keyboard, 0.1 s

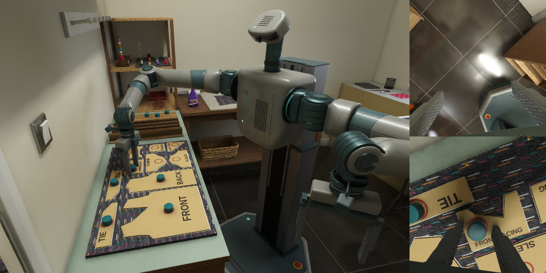R -347 648 1006, 0 100 0, 31 0 95, 54. L 294 507 431, 0 100 0, -92 0 40, 128. Base. Camera 679, 0 44 90, 100 1 0

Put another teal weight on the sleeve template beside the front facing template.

R> r12 w3
